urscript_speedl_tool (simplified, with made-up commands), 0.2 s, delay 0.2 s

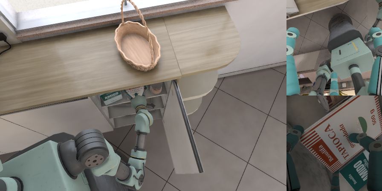R -72 1053 474, -23 38 90, -80 46 -39, 111, tips 0 -74 147, 37 21 147, -62 41 147. L -490 384 228, 0 100 0, 88 0 47, 142, tips 0 82 147, 71 -41 147, -71 -41 147. Camera 1956, -2 92 38, 100 2 0

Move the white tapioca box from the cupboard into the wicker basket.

right: speedl(in_tool([0.019, -0.029, -0.198, 0.00, 0.00, 0.00]), a=5)
right: rq_move(84)
right: set_thumb([0.000, 0.000, 0.000])
right: set_index([0.000, 0.000, 0.000])
right: set_middle([-0.008, -0.016, -0.003])
left: speedl(in_tool([-0.003, 0.000, -0.001, 0.00, 0.00, 0.00]), a=5)
left: rq_move(0)
left: set_thumb([0.000, 0.000, 0.000])
left: set_index([0.000, 0.000, 0.000])
left: set_middle([0.000, 0.000, 0.000])
